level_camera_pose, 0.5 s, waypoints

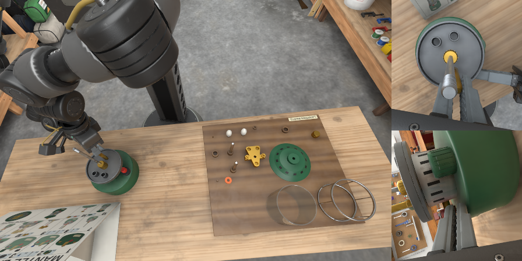R -395 650 249, 81 30 -50, -25 96 16, 3. L -349 531 207, -13 98 -16, -78 0 62, 10. Base. Camera 735, -6 89 45, 100 6 0
R401662312581530450475596516003 L413633302487598484422500562010 B500500500

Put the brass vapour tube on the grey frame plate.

R401663312581531450474595516007 L413635302487598484422500562000
